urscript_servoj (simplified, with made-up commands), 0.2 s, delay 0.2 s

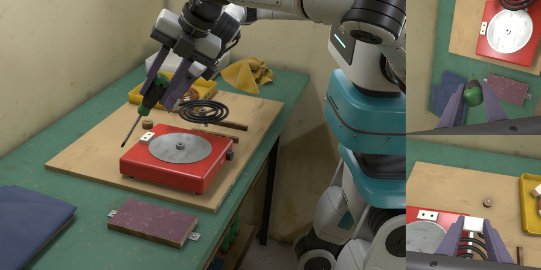R joints 84 20 -84 101 -126 102 98, 542 -93 139, 48 -22 -85, -39 -92 1, 40. L joints 134 41 -124 97 108 -60 137, 573 194 284, 45 -15 -88, -89 0 -45, 33. Torso joints 381. Base. Camera 510 1202 714, -4 -89 -46, -100 2 4
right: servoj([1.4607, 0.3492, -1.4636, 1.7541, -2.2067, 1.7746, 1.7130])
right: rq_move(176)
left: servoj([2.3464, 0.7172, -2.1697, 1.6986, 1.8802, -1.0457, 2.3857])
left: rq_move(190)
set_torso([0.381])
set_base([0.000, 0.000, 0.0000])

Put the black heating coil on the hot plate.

right: servoj([1.4764, 0.0363, -1.4899, 1.3418, -2.2609, 1.6827, 1.6456])
right: rq_move(196)
left: servoj([2.3475, 0.7181, -2.1692, 1.7006, 1.8799, -1.0450, 2.3866])
left: rq_move(255)
